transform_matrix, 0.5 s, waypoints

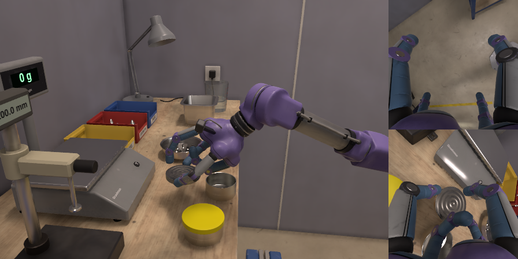R 787 -463 90, 70 -18 -69, -25 -97 0, 83, tips 0 -51 179, 45 0 179, -3 52 179, 26 0 113. L 461 412 299, 31 11 -94, 17 -98 -6, 195, tips 0 110 179, 110 0 179, 0 -110 179, -110 0 179. Camera 830 229 474, -9 -93 -37, -99 10 -1
right matrix: 0.666 -0.249 0.703 0.787 -0.171 -0.968 -0.181 -0.463 0.726 0.000 -0.688 0.090; gripper: 0.083; thumb: 0.000 -0.051 0.179; index: 0.045 0.000 0.179; middle: -0.003 0.052 0.179; ring: 0.026 0.000 0.113
left matrix: 0.934 0.172 0.313 0.461 0.144 -0.983 0.112 0.412 0.327 -0.059 -0.943 0.299; gripper: 0.195; thumb: 0.000 0.110 0.179; index: 0.110 0.000 0.179; middle: 0.000 -0.110 0.179; ring: -0.110 0.000 0.179

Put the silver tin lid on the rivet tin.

right matrix: 0.656 -0.330 0.679 0.750 -0.231 -0.944 -0.235 -0.485 0.718 -0.003 -0.696 0.083; gripper: 0.069; thumb: 0.000 -0.045 0.178; middle: -0.003 0.043 0.177
left matrix: 0.934 0.172 0.312 0.461 0.143 -0.983 0.114 0.412 0.327 -0.062 -0.943 0.299
